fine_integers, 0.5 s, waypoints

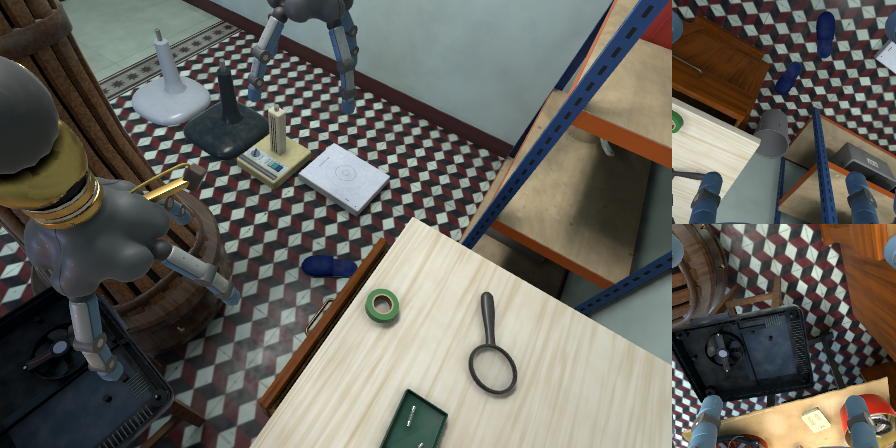R 570 -130 346, 4 6 -100, 44 -90 -4, 195, tips 0 -110 179, 109 0 179, 0 109 179, -109 0 179. L 511 292 425, 3 -6 -100, -97 26 -5, 195, tips 0 110 179, 110 0 179, 0 -110 179, -110 0 179. Camera 856 -187 808, -25 51 -82, 82 56 10
57031,-12957,34644,-30088,-6921,-754,19540,0,-10956,17894,10936,2,17900,1,10935,17900,-10935,2,17900,51131,29228,42460,19058,-24793,1084,19540,0,10979,17881,10987,0,17877,-1,-10987,17877,-10987,2,17877

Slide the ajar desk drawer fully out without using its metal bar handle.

57042,-12947,34693,-30088,-6921,-754,19540,0,-10956,17894,10936,2,17900,1,10935,17900,-10935,2,17900,51131,29228,42460,19058,-24793,1084,15805,0,8797,18463,8751,0,18415,-1,-8751,18415,-8751,2,18415
